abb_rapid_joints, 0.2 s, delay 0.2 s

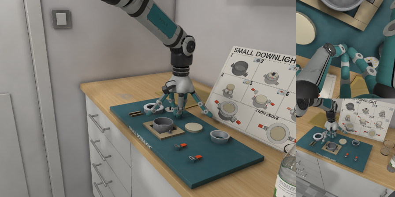R joints -19 79 45 0 56 -49, 732 238 39, 0 0 -100, 36 93 0, 2, tips 0 -8 147, 109 -36 133, 7 7 149, -7 7 149, -109 -36 133. Torso joints 892. Camera 308 -540 426, 34 87 -35, 93 -36 1
MoveAbsJ [-19.5,79.0,45.1,0.0,55.9,-49.3], vmax, fine, tool0;
g_MoveTo 2.3;
Set_thumb [0.0,-7.8,146.7];
Set_index [109.0,-35.6,132.6];
Set_middle [6.9,7.2,148.6];
Set_ring [-6.5,7.2,148.6];
Set_little [-109.0,-35.6,132.6];
Set_torso [891.7];

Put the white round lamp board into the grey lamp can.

MoveAbsJ [-20.2,76.0,46.3,-0.1,57.4,-33.1], vmax, fine, tool0;
g_MoveTo 34.9;
Set_thumb [0.0,-26.5,146.6];
Set_index [112.7,-36.7,128.9];
Set_middle [14.9,21.1,146.3];
Set_ring [-15.2,20.9,146.3];
Set_little [-112.7,-36.7,128.9];
